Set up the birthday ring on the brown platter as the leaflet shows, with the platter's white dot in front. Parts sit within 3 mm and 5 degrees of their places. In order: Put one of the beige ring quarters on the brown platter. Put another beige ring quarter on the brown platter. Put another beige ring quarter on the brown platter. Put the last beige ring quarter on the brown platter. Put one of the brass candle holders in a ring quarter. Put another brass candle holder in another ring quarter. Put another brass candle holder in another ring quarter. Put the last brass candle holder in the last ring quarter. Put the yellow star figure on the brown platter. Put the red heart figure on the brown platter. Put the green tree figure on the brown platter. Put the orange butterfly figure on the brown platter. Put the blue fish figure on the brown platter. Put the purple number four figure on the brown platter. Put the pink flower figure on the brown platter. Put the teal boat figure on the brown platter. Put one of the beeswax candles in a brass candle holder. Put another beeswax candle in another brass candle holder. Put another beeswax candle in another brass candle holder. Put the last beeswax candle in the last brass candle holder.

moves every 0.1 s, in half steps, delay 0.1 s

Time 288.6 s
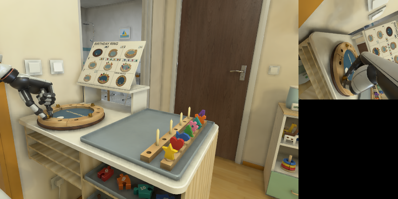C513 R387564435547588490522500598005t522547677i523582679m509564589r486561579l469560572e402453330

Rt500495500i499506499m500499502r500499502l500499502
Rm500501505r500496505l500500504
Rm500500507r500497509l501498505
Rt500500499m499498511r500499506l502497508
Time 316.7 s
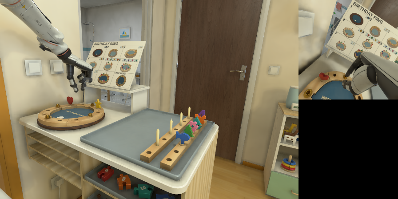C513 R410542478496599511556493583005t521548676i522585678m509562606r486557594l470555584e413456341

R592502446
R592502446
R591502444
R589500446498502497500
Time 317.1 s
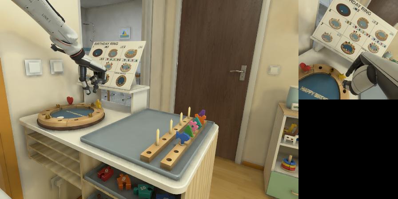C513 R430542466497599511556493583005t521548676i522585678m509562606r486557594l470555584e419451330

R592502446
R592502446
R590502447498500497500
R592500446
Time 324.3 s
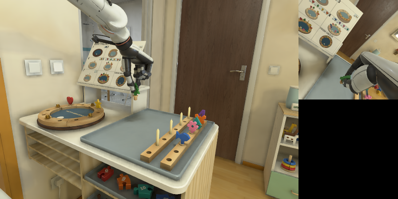C513 R484531441505600505556493582000t521552676i523578678m509565590r486560580l469559572e426448315

R415502556
R415504556
R415502556
R412500556
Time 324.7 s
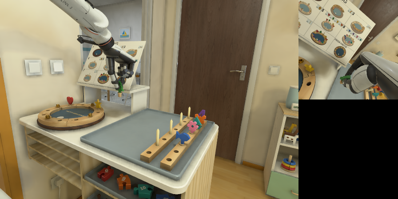C513 R464532455504600505556493583000t521552676i523578678m509565590r486560580l469559572e424449321

R414502555
R414504555
R414506555
R418508554
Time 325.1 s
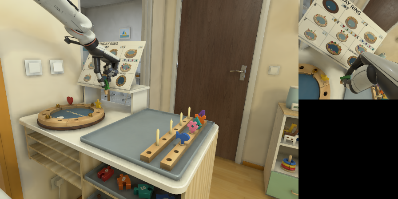C513 R442532470504600505556494583000t521552676i523578678m509565590r486560580l469559572e421453334

R418510554
R420516553
R420520550
R422528549501498502500
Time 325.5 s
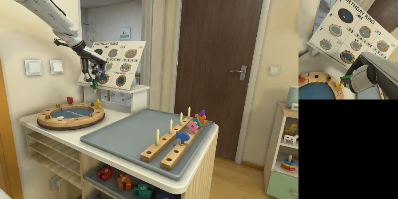C513 R423535482504600505556494583000t521552676i523578678m509565590r486560580l469559572e415459346

R428536547
R438548540
R449560532
R465562520
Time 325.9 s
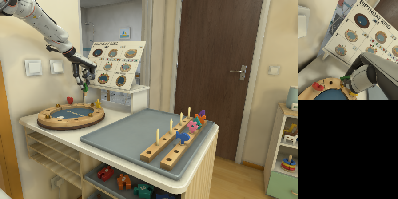C513 R408544492504600504555494583000t521552676i523578678m509565590r486560580l469559572e410467357

R486550508
R499530498
R502514496
hold
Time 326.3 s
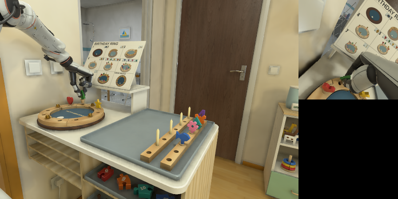C513 R405554495504600505555494583000t521552676i523578678m509565590r486560580l469559572e409469360

hold
hold
Rt502510497i501492498r499501499
hold
R502498496
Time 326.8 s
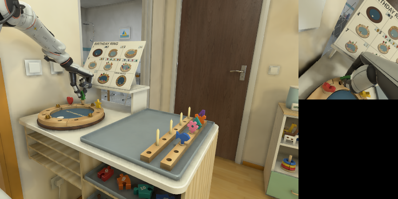C513 R405554495504600505555494583000t521552676i523579678m509565590r486560580l469559572e409469359

hold
hold
hold
R500504497
R503508498
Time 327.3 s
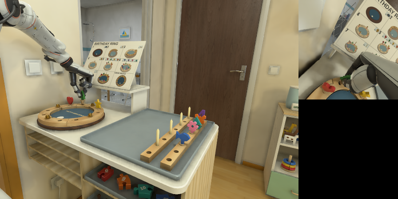C513 R405553495504600505555494583000t522553676i523579679m509564589r485561580l469559572e409469359

R503510498
R503510498
R500510497
R502512496
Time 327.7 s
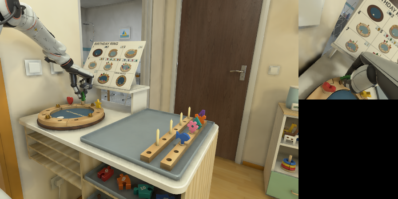C513 R405556495504600505555494583000t522553676i523579679m509564589r485561580l469559572e409470360

R502512496
R502512496
R500510497
R500510497
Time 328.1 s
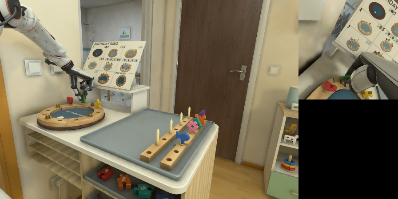C513 R405558495504600505555494583000t522553676i523579678m509564589r485561580l469559572e409470360

R500508497
hold
hold
hold
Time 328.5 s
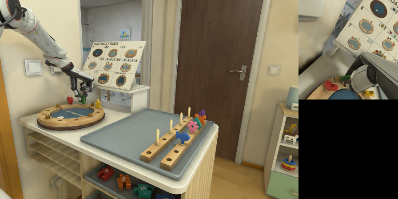C513 R405560495504600505555494583000t522553676i523579679m509564589r485561580l469559572e409470361

Rt501504499i501495499
Rt500501500i500499500
Rt500499500i500501500
Rt500498500i500502500
Rt500498500i500502500
Rt500497500i499503500
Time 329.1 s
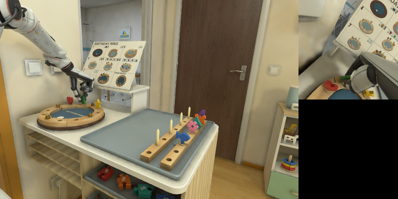C513 R405559495504600505555494583001t522550676i523581679m509564589r485561580l469559572e409470361

Rt500497500i499504500m500500501r500500501l500500501
Rt500499500i499504500m500501505r501497504l500499502
Rm500498509r500497509l501497507
Ri500502499m500495508r500498506l501498504
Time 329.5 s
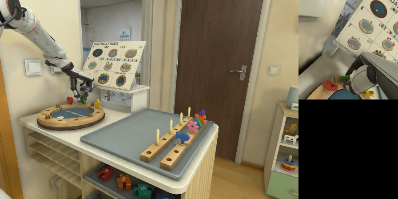C513 R405559495504600505555494583006t522548676i522585679m509565592r486559582l468559574e409470361

R502492496m500498508l501498507
R502476496m500500507r500500503l501499506
R500462497t500499500l501499506
R499454496r500500503l501500503
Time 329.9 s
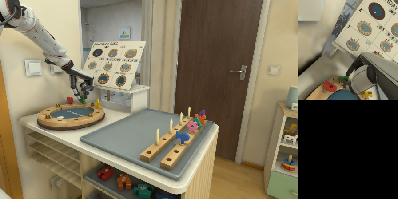C513 R405555495504600506555493583005t522548677i522586678m509562604r486557590l470555583e409470360

R506450491500502500500m499500501r500500503
R516442488r500500503
R535444477499500498500m500500501
R561452461r500500502
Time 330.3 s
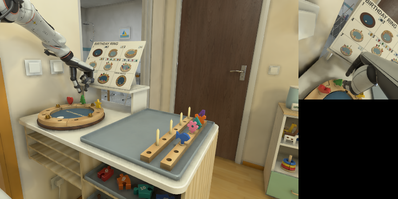C513 R407544493504600506556493583006t522547677i522586678m509562605r486557593l470556584e410467357

R581466449499500498500
R589478443499500498500
R585492446498500497500
R573500455
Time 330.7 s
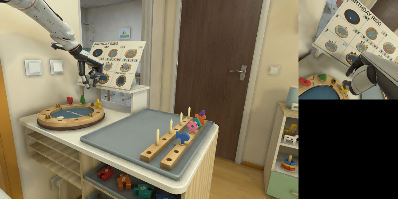C513 R425538483505600505555493583006t522547677i522586678m509562605r486557594l470556584e416459347

R562504460
R559504462498502497500
R567504459
R580504454498500497500
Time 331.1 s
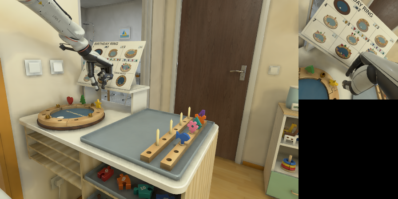C513 R441538473507600504556493583006t522547677i522586678m509562605r486557594l470556584e421454337

R591506452
R596506453496502498500
R599506453
R597506457498500497500
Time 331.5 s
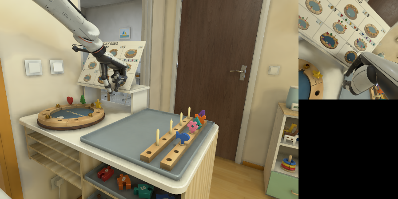C513 R459539464508600502556494583006t522547677i522586678m509562605r486557594l470556584e424452332

R600506457
R598506461498500497500
R602506463499502496500
R601506466499502496500
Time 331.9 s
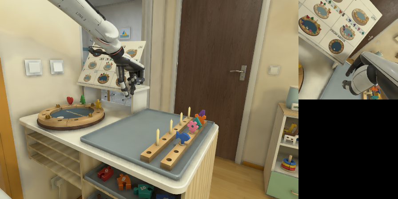C513 R480541456510600501556494583006t522547677i522586678m509562605r486557594l470556584e428452329

R603506468
R602506471498500497500
R602506471
R604506474499502496500
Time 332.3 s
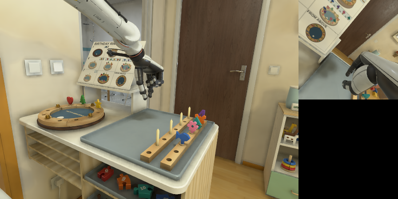C513 R503542450511599499556494583006t522547677i522586678m509562605r486557594l470556584e434453330

R607504474499502496500
R606504476499500496500
R607506477499500496500
R606506480499502496500
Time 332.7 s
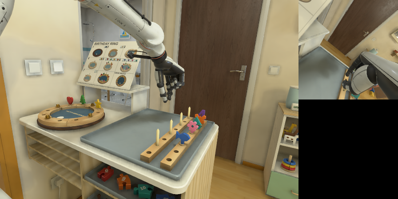C513 R526543445513599498556494583006t522547677i522586678m509562605r486557594l470556584e443456333

R605506481499502496500
R603506482
R599512483499500496500
R596518483
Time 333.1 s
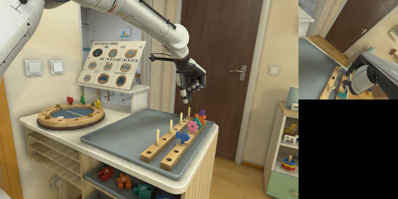C513 R549544441515599497556494583006t522547677i522586678m509562605r486557594l470556584e454463338

R577526487
R547532490
R519526496
R506512498
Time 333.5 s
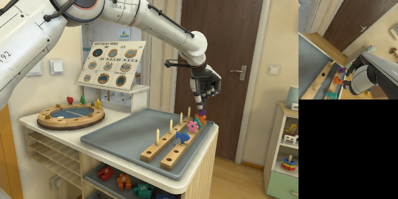C513 R563550439515599496556494583006t522547677i522586678m509562605r486557594l470556584e464470341

R500502497500502497500
hold
hold
hold
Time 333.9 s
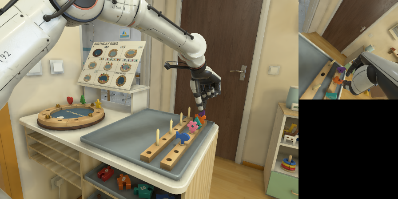C513 R563551439517599497556493582006t522547677i522586678m509562605r486557594l470556584e464470341

hold
R497520502
R492540506500498500500
R495550504
R499546498
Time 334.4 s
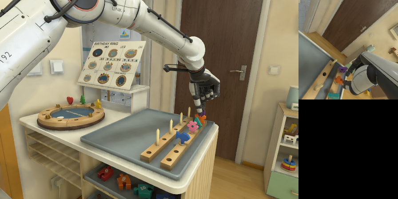C513 R562555440517599496556494583006t522547677i522586678m509562605r486557594l470556584e464471342

R500542497
R502536499
R500522497
hold
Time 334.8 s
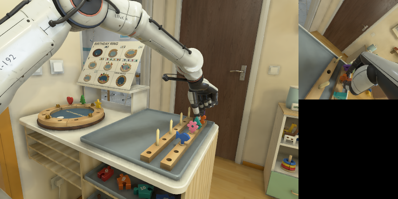C513 R562565440517599496556494583006t522547677i522586678m509562605r486557594l470556584e466473344

hold
hold
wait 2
Rt500505500i500497500
hold
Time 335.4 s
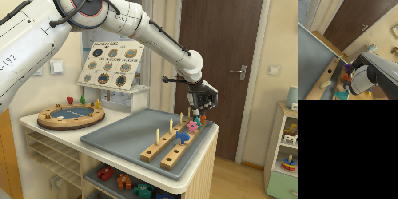C513 R562565440517599497556493583005t522547677i522586678m509562605r486557594l470556584e466473343

Ri500496500
Rt499504500i500496500
Rt499504500i500496500
Rt500499500i500498500
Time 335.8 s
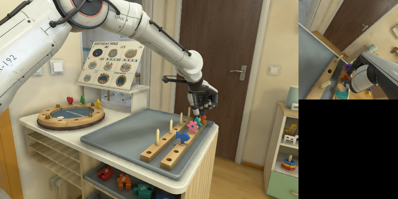C513 R562565440517599497556493583000t521552677i522582678m509562605r486557594l470556584e466473343

Rt501503499i501497499m500500499r500500499
Rt501507498i501494498m500500496r500500496l500500497
Rt501511497i501492497m500499495l501500496
Rm500500495r500500496l501501496
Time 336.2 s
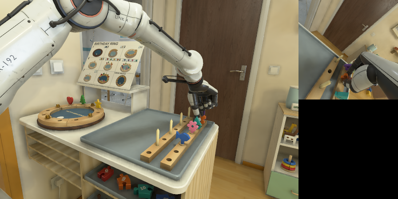C513 R562565440517599497556493583000t522553677i523580678m509562603r486557592l470556583e466473343

R500496497t501510497i502491497m500500495r500500496l501501496
R500486497m500500496r500500496
R502478499m500500496r500501496l500501497
R503474498i501491497m500500496r500501496l500501497
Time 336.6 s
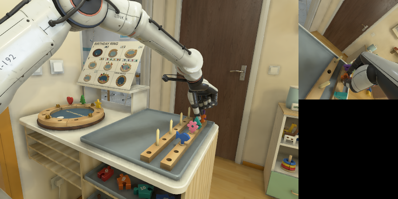C513 R562562440517599497556493583000t522554676i523580678m509562597r486557586l470557578e465472343

R496468498
R484454499m500500496r500501496l500501497
R459448505
R430454509m500501496r499501497l500501497
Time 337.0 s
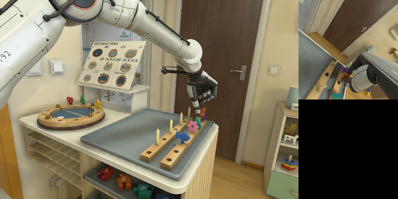C513 R557553441517599497556493583000t522554676i523580678m509562592r486559582l469558574e461468341

R411464513
R402476514m500501498r499502498l500501499
R402488514
R400494515
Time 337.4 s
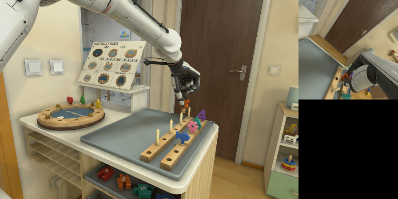C513 R537547444518598497556492583000t522554676i523580678m510564590r485560580l469560572e449460337

R397498515
R397502515
R397504515
R400504515
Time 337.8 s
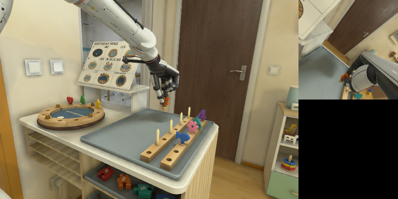C513 R517546448518598497556492583000t522554676i523580678m510564590r485560579l469560572e441456334

R400504515
R400504515
R400504515
R400504515
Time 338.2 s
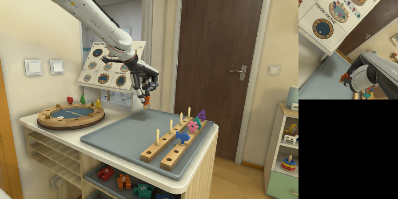C513 R494547452518598497556493583000t522554676i523580678m510564590r485560579l469560572e433453332

R399504514500498503500
R397504515
R399502514
R400504515
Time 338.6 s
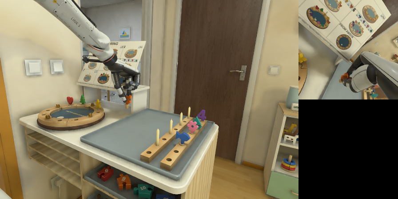C513 R469547456518598497555493583000t522554676i523580678m510564590r485560579l469560572e425452330

R400504515
R402506514
R406510513
R413518513
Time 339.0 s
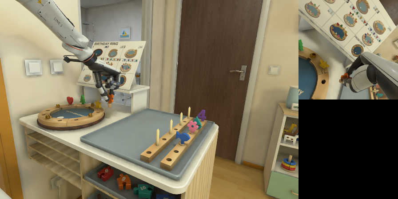C513 R447549460518598497555493583000t522554676i523580678m510564590r485560579l469560572e420452332

R433524509
R461530504
R487526499
R499514498
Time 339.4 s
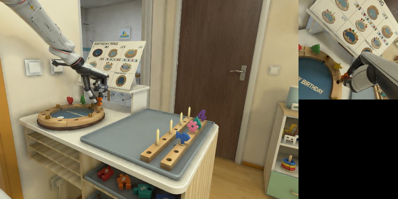C513 R437554462518598496555493583000t522554676i523580678m510564590r485560579l469560572e418453335

hold
hold
hold
R502502496
R499506496
